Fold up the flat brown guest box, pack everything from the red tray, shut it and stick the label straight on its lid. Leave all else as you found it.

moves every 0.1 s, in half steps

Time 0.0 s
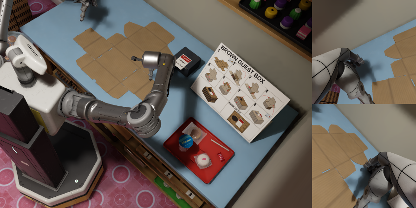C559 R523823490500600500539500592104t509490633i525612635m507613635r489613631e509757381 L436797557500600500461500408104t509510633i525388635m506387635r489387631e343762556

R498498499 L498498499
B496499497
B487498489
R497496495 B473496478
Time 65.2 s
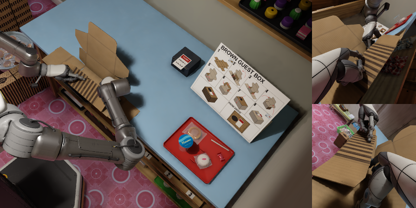C559 R467848466511598514429498571075t509489632i516613634m506547580r489543571e496784359 L418847481549587508414550487000t527415602i532378630m505456570r490459564e300779511

Ri502493502 Li497510504
Ri502492502 Li496511504
Ri501490503
Ri501489503 Li496512504
Ri501487503
Li496512504
Ri501488503 Li496513504
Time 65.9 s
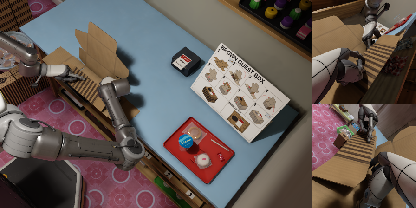C559 R467848467511598514429497570073t509489632i517609635m506547580r489543571e496784359 L418847481550587508414550487000t527415602i532379630m505456570r490459564e300779511

hold
Li496514504
hold
Li496514504
Li496514504
hold
Li496514504
Li496515504
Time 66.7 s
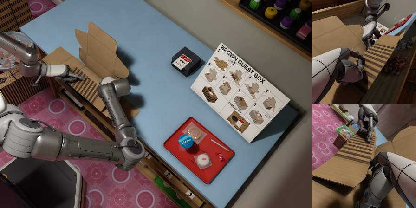C559 R467848467510598515429497570072t509489632i517608636m506547580r489543571e496784359 L419847481550586508415550487000t527415602i531380631m505456570r490459564e300779511

hold
hold
hold
Li496514504
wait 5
Li496514505
hold
hold
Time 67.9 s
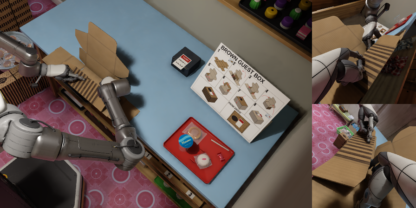C559 R467848467510598515429497570072t509489632i517607636m506547580r489543571e496784359 L418847481550586508415550487000t527415602i531381632m505456570r490459564e300779511

Li496513504
Li496514504
hold
Li496514503
hold
Li496512503
Li496513503
hold
hold
Li496513504
hold
hold
Ri501490502
hold
Ri500490502
hold
hold
hold
Ri501491502
hold
hold
hold
hold
Li496512504
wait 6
Ri502491502
hold
hold
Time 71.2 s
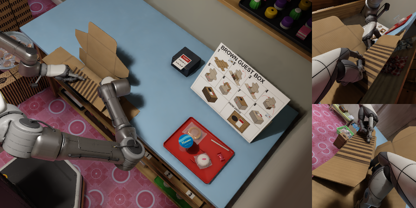C559 R467848467510598515429497571071t509489632i517607636m506547580r489543571e496784359 L418847481550586508414550487000t527415602i531382631m505456570r490459564e300779511

hold
hold
Ri501491502
hold
Li497512503
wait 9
Ri501492502
Li496512504
hold
L499506499
Ri501493501 L492494491499498501500e505488509
L485482481e504478513
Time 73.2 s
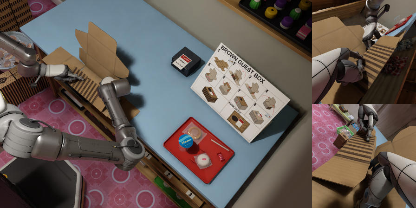C559 R467848467510598514429497570071t509489632i517607636m506547580r489543571e496784359 L417846480550586508415551487000t527415602i529388633m505456570r490459564e300779511

Ri501494501 L480474473e505474514
L477474467500500500500i500502500e504476513
Ri501493502 L477478467i501498499
Ri501492502 L477482467
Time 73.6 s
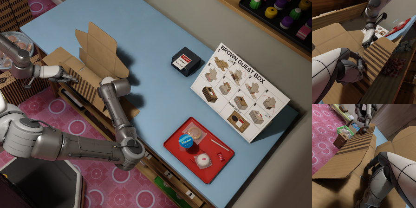C559 R467848467510598514429497570071t509489632i517607636m506547580r489543571e496784358 L412841474550586508415551486000t527415602i528391634m505456570r490459564e300774513

L478488468i502495499
L480494473i502492498
Ri501492502 L484498477i502492498
L486498480
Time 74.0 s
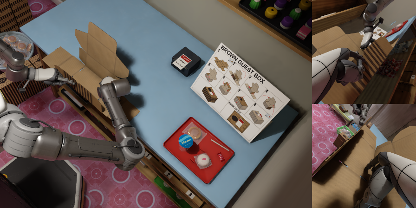C559 R467848467510598514429497570071t509489632i517607636m506547580r489543571e496784358 L408840469550586508415551486000t527415602i531383632m505456570r490459564e297775512

Ri501491502 L488500481
L488502484i500499499
Ri501492501 L489504486
L489504486
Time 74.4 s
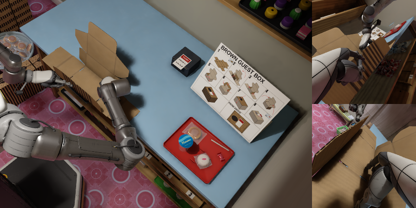C559 R467848467510598515429497570071t509489632i517607636m506547580r489543571e496784358 L406840466550586508415551486000t527415602i531382631m505456570r490459564e295776511

L489504483
Ri501492502 L489504483
Ri501491502 L493504490
hold
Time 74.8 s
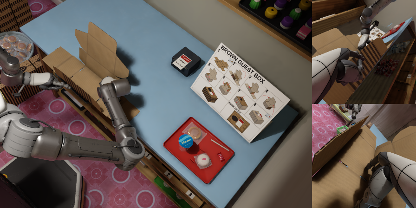C559 R467848467510598514429497570071t509489632i517607635m506547580r489543571e496784359 L404841463550586508415551486000t527415602i531381631m505456570r490459564e294778509

L499500499
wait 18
L501498499
L506494497497500497500
L511490495497502491500
L516486491495502486500
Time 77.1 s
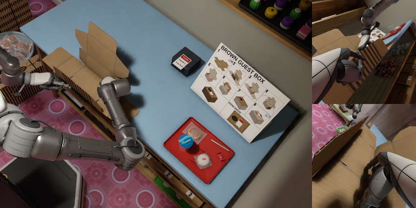C559 R467848467510598515429497570071t509489632i517607635m506547580r489543571e496784359 L405840463552585506416553486000t527415602i531381631m505456570r490459564e293779509

L519478488492504480500
L523472486489506477500e489514488
L525468482488508473500e489516486
L523464478487512471500e485520481
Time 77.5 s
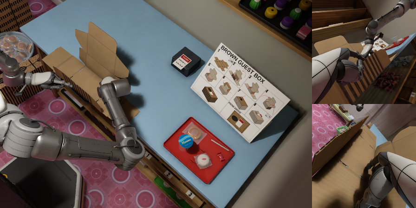C559 R467848467510598515429497570071t509489632i517607635m506547580r489543571e496784359 L410834460565576498425564485000t527415602i531381631m505456570r490459564e291782506

L519462474485516470500e479524475
L515462469485520470500e477526472
L507464466488522473500e474528467
L500470462488526478500
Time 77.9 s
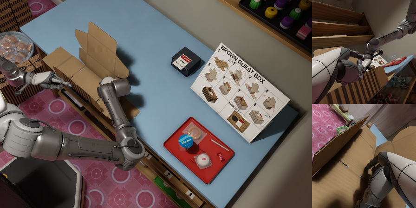C559 R467848467510598515429497570071t509489632i517607635m506547580r489543571e496784359 L414826453578560481437577488000t527415602i531381631m505456570r490459564e287786501

Ri500491502 L494476462489528483500
L487488463493528490500e467530457
L480502464497528500500e469530455
L477514470500526508500e467528454
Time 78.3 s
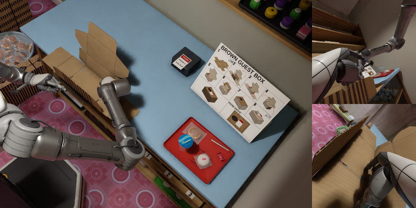C559 R467848467510598515429497570071t509489632i516607636m506547580r489543571e496784359 L411823444575554462441580497000t527415602i531381631m505456570r490459564e280792493

L474526478504520516500e467526451
L469536488506514524500e467520454
Ri501491502 L466544499509506530500e467516454
L466552513510498534500e467516451
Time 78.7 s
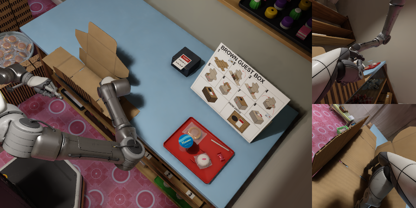C559 R467848467510598515429497570071t509489632i516607636m506547580r489543571e496784359 L404831442560567456428569507000t527415602i531381631m505456570r490459564e272797482

L464554526512488539500e466514450
L464552537512480539500e467512448
L461548546513472537500e469510450
L459544553516466534500e470508451
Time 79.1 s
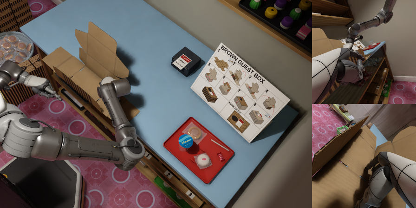C559 R467848467510598515429497570071t509489632i516606636m506547580r489543571e496784359 L395843450543585469411546501000t527415602i531381631m505456570r490459564e266799472

Ri501492502 L459536558516462532500e473508451
L459528558515460527500e474506453
L457520557515458522500e477504456
Ri501493501 L460512554514460517500e480502461
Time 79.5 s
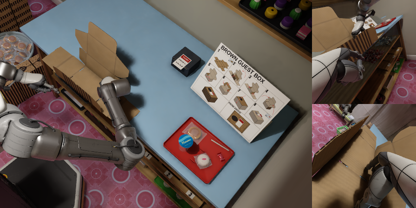C559 R467848467510598514429497570071t509489632i516606636m506547580r489543571e496784359 L385850464531594489407528478000t527415602i531381631m505456570r490459564e260799463

Ri501494501 L462506550512464513500e484502466
L468500542514468509500e485502470
Ri501494501 L471498533513472507500e489502474
L477496525510478505500e492502480
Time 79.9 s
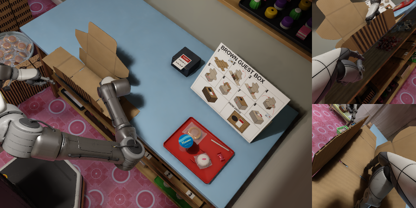C559 R467848467510598514429497570071t509490632i516607636m506547580r489543571e496784359 L377851474524597504413523457000t527415602i531381631m505456570r490459564e256799457

L484496518507484502500e496502487
Ri501493502 L493498510504492502500
Ri501492502 L497498503
Ri501491502
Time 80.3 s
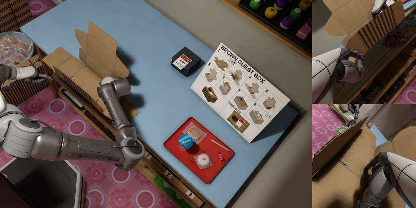C559 R467848467510598514429497570071t509490632i516607636m506547580r489543571e496784359 L375851477523597508416524452000t527415602i531381631m505456570r490459564e255799455

hold
hold
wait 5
L514500515
L526498530
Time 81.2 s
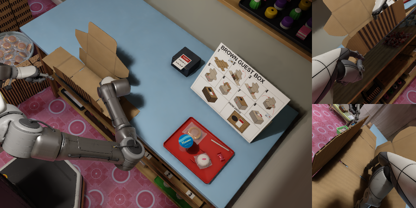C559 R467848467510598515429497570071t509489632i516606636m506547580r489543571e496784359 L377851479523597508416524452000t527415602i531381631m505456570r490459564e256799456

L530498538
L529500539
L531500539494502497500
L536500538487506493500
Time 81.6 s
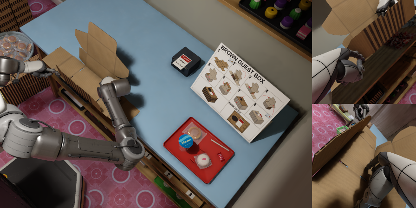C559 R467848467510598515429497570071t509489632i516606636m506547580r489543571e496784359 L384851487524597505415524452000t527415602i531382631m505456570r490459564e262800465

Ri502491502 L543498534485510493500
L547498527485512495500e536478576
L549494517489518497500e543472580
L546492508493522501500i501498500
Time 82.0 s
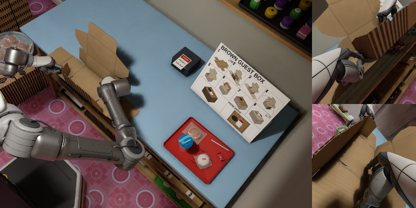C559 R467848467510598515429497571071t509490632i517606636m506547580r489543571e496784359 L394851492527596493411522460000t527415602i530383631m505456570r490459564e270796480

L535490502497524506500
L526488498497522508500i501498499
Ri501492502 L521488496495522510500i501498499
L521488496495522510500
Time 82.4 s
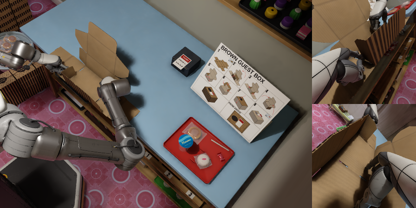C559 R467848467510598515429497571071t509490632i517606636m506547580r489543571e496784358 L399849492519597487404515475000t527415602i531381631m505456570r490459564e278788495

L520490495497522508500
L516490491496524507500i500499500
Ri501493501 L514490489496526507500
Ri501494501 L514492492494524508500
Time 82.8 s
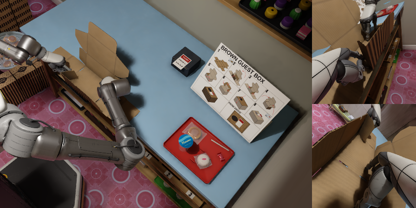C559 R467848467510598515429497571071t509490632i517606636m506547580r489543571e496784358 L402847490511598482401509492000t527415602i531380631m505456570r490459564e287778506

L513494490491524508500i500499499
Ri501494501 L510494493490524510500
L510494493488526508500i501500499
L509494492487526510500i501501500
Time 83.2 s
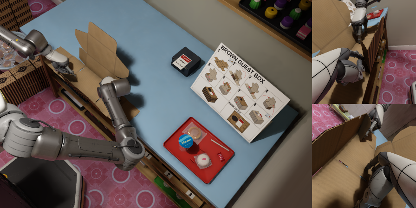C559 R467848467510598515429497571071t509490632i517607635m506547580r489543571e496784358 L404847488501596474401504510000t527415602i531380630m505456570r490459564e298766516

Ri501493502 L506496494487524510500i501502501
Ri501492502 L506498497487524510500
L506498497486524511500i500502501
L506498494487522510500e562472516
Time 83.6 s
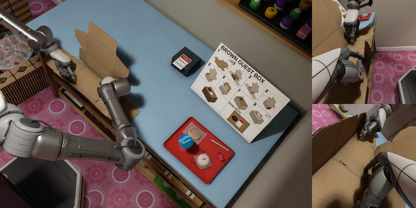C559 R467848467510598514429497571070t509490632i517606636m506547580r489543571e496784358 L405847488489593465404499526000t527415602i531381631m505456570r490459564e311754523

L504496493491514505500
hold
L500498497500502503500
hold
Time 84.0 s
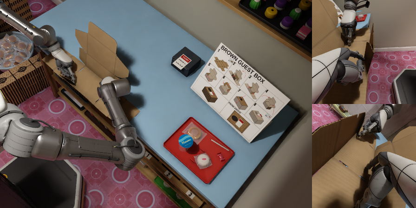C559 R467848467510598515429497570070t509490632i517606636m506547580r489543571e496784358 L405846487486592463405497531000t527415602i531382631m505456570r490459564e316752524

hold
hold
L499500499
hold
Li500499500
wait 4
Ri500492502 Li500500499
hold
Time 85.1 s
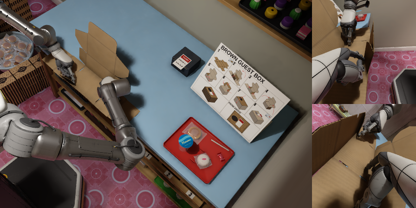C559 R467848467510598515429497570070t509490632i517606636m506547580r489543571e496784358 L405846487485592463405497531000t527415602i531381631m505456570r490459564e316752524

hold
Ri501493501 Li501501500
Ri501495501 Li500502501
Ri501496501 Li501501501
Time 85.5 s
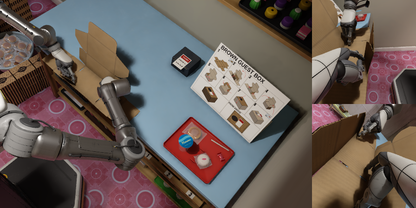C559 R467848467510598515429497570070t509490632i516606636m506547580r489543571e496784358 L405846487485592463405497531000t527415602i531381630m505456570r490459564e316752524

L500500500501498499500
L499500501507490496500
Ri501496501 L494500503510480493500
L492498500513476490500
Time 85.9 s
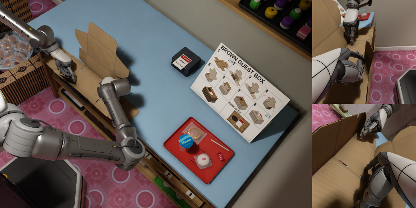C559 R467848467511598514429497570070t509490632i516606636m506547580r489543571e496784358 L405847488490594466403498524000t527415602i532382631m505456570r490459564e313751524

Ri501497501 L493500498513476490500i499500500
Ri501497500 L494500497514476489500
Ri501498500 L493500501514476489500
Ri501499500 L490500504512476489500
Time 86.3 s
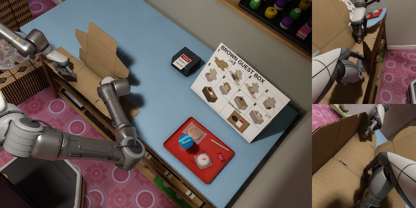C559 R467848467511598514429498570069t509490632i516605636m506547580r489543571e496784359 L404846489502597475400503507000t527415602i531382631m505456570r490459564e299762518

Ri501502499 L490502504509476492500
Ri501503499 L490504504509476492500
Ri501505499 L490506507507474490500
Ri500506498 L483508508506472489500
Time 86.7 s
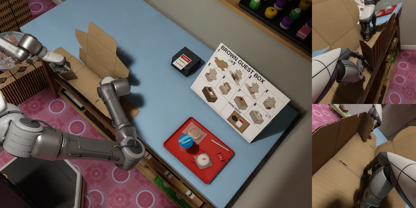C559 R467848467511598514429498570070t509490633i517606636m506547580r489543571e496784359 L402847491512598482401510489000t527415602i531382631m505456570r490459564e288774509

Ri500506498 L479510506506468489500
Ri500506498 L476512504506470489500
Ri501507498 L479512501506474489500
Ri501508497 L480508499505480490500
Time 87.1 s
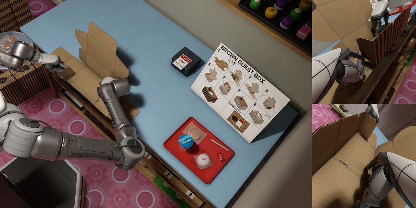C559 R467848466511598514429498570070t509491633i516609635m506547580r489543571e496784359 L398849492522597488407518469000t527415602i531382631m505456570r490459564e277787495

L483504502503484497500
Ri500505498 L495484513503490511500
L508464523502496528500
L510452540499502537500
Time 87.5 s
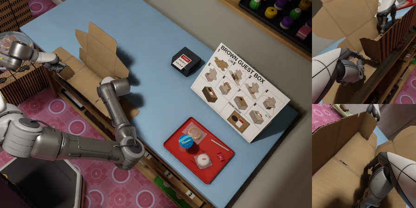C559 R467848466512598513429499570072t509491633i516612634m506547580r489543571e496784359 L396846495516598492408512462000t527415602i531382631m505456570r490459564e278786496

L506450552496506540500
L502452567492510538500
L502456581489514535500
L507462592484518529500
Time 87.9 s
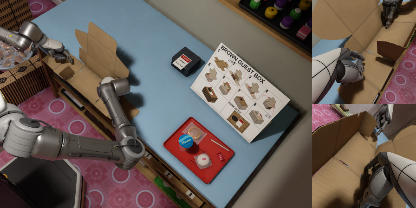C559 R467848466512598513429499571072t509491633i516612634m506547580r489543571e496784359 L396838509489598487406485469000t527415602i531382631m505456570r490459564e291765514

L516466595480520525500
L526474591477522519500
L533486582476524515500
L539502565477526511500
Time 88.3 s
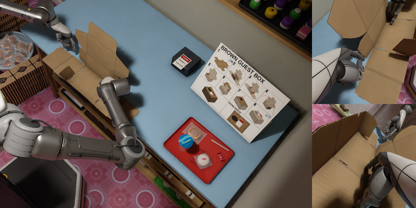C559 R467848466512598513429499571072t509491633i516612634m506547580r489543571e496784359 L400833528471592474406467488000t527415602i531382631m505456570r490459564e308754522

L543514548476526509500
L544522530476528509500
L545528513477528508500
L543530493479528506500
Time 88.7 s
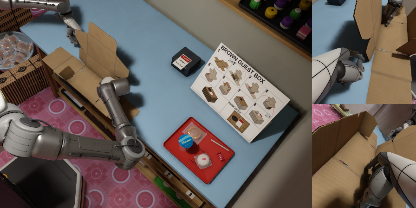C559 R467848466512598513429499571072t509491633i516612634m506547580r489543571e496784359 L409838535459584464409461514000t527415602i531382631m505456570r490459564e331760523

L532528478480524508500
L497516462490504504500
L462506454500484500500
L460500466504482499500
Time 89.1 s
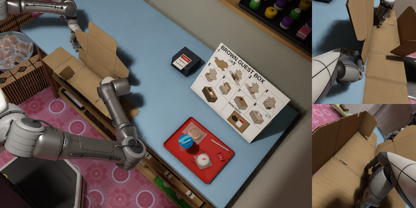C559 R468848466512598513429499571072t509492633i516613634m506547580r489543571e496784359 L409842528455579459411461522000t527415602i531381631m505456570r490459564e334764521

L481498485
hold
Li501500500
hold
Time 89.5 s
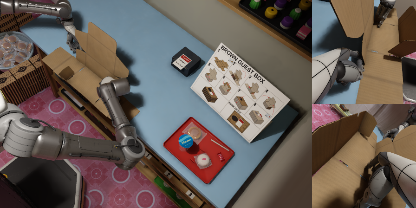C559 R467848466512598513429499571072t509491633i516613634m506547580r489543571e496784359 L407841526457580458410461518000t527415602i531381631m505456570r490459564e330763522

Ri500503499 L497500497499498499500
L488502484503488494500e470496503
Ri500502499 L480502470507478490500
L473502460507474487500
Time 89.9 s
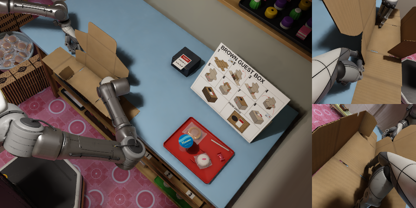C559 R467848466512598513429499571073t509491633i516615633m506547580r489543571e496784359 L405842523463582457407463509000t527415602i531381631m505456570r490459564e322762522

L474504458507474485500i500501500
Ri500499501 L481506457510476485500
L487506454515478483500
Ri500498501 L489508453516478482500i500501501
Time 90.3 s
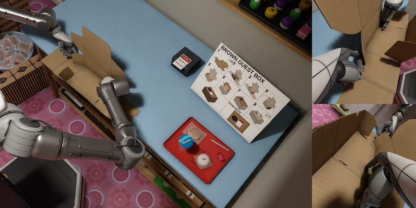C559 R467848466512598513429499571074t509491633i517614633m506547580r489543571e496784359 L402844515480589459404474490000t527415602i531381631m505456570r490459564e306761520

Ri500498501 L490508452516480479500
L496508455518484481500
Ri500497501 L503508459518490481500
L507508461518494481500i501501500
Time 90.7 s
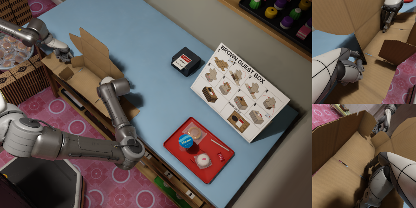C559 R467848466512598513429499571074t509490633i517614634m506547580r489543571e496784359 L401846507497595470403489476000t527415602i530382631m505456570r490459564e294767514

Ri500497501 L509508463520496481500
Ri500497501 L518506464520504481500
L532502467516514482500
Ri500496501 L546498479509524489500
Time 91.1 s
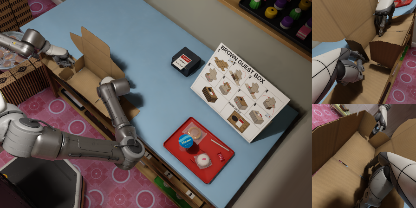C559 R467848466512598513429499570074t509490632i516614634m506547580r489543571e496784359 L406847501509598482402505479000t527415602i531383631m505456570r490459564e291778508

L551498493504530496500i501499500
L551498501506526497500
L545500507509518495500i501498499e549486523
L538506508515510486500e524520496
